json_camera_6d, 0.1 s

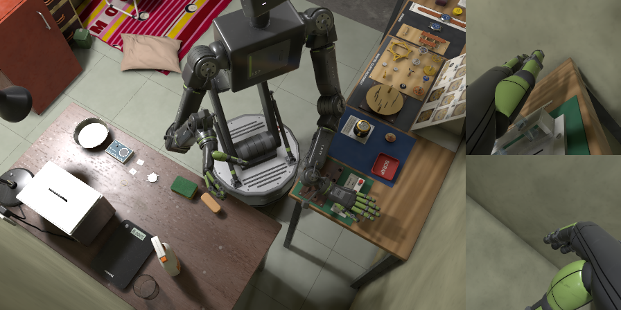R 4 69 1220, 83 52 -21, -56 73 -40, 96, tips 15 -12 123, 21 106 124, 4 106 125, -13 107 122, -28 104 102. L 457 223 1586, 56 59 58, -65 -12 75, 30, tips 55 -104 74, 27 -144 97, 5 -154 102, -18 -145 97, -40 -123 85. Base. Camera 2338, -3 -44 -90
{"right": {"position": [0.004, 0.069, 1.220], "rotation": [0.054, -0.451, -0.891, -0.555, 0.728, -0.402], "gripper": 0.096, "thumb": [0.015, -0.012, 0.123], "index": [0.021, 0.106, 0.124], "middle": [0.004, 0.106, 0.125], "ring": [-0.013, 0.107, 0.122], "little": [-0.028, 0.104, 0.102]}, "left": {"position": [0.457, 0.223, 1.586], "rotation": [-0.513, 0.796, -0.322, -0.650, -0.116, 0.751], "gripper": 0.030, "thumb": [0.055, -0.104, 0.074], "index": [0.027, -0.144, 0.097], "middle": [0.005, -0.154, 0.102], "ring": [-0.018, -0.145, 0.097], "little": [-0.040, -0.123, 0.085]}, "base": [0.000, 0.000, 0.000]}

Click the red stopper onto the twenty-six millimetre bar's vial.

{"right": {"position": [0.004, 0.069, 1.220], "rotation": [0.055, -0.452, -0.891, -0.555, 0.727, -0.403], "gripper": 0.096, "thumb": [0.015, -0.012, 0.123], "index": [0.021, 0.106, 0.124], "middle": [0.004, 0.106, 0.125], "ring": [-0.013, 0.107, 0.122], "little": [-0.028, 0.104, 0.102]}, "left": {"position": [0.456, 0.227, 1.599], "rotation": [-0.514, 0.795, -0.322, -0.649, -0.115, 0.752], "gripper": 0.030, "thumb": [0.055, -0.104, 0.074], "index": [0.027, -0.143, 0.097], "middle": [0.004, -0.154, 0.102], "ring": [-0.018, -0.145, 0.097], "little": [-0.040, -0.123, 0.085]}, "base": [0.000, 0.000, 0.000]}
